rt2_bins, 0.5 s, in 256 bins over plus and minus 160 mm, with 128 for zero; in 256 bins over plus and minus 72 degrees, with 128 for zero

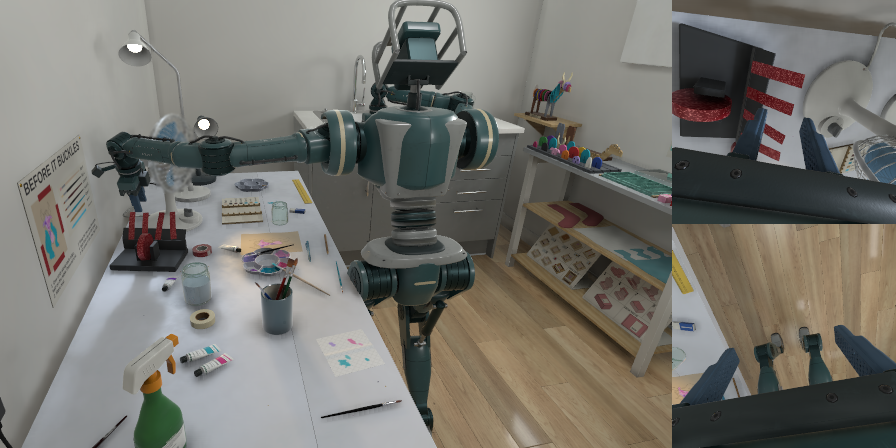R 478 -52 266, 0 0 -100, 0 -100 0, 110. L 230 784 168, 32 -4 -95, 93 -16 32, 39. Base. Camera -1113 500 685, 88 -22 -42, -23 -97 3

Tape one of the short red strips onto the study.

0 128 128 128 128 128 128 0 137 125 99 128 128 129 165 128 128 128
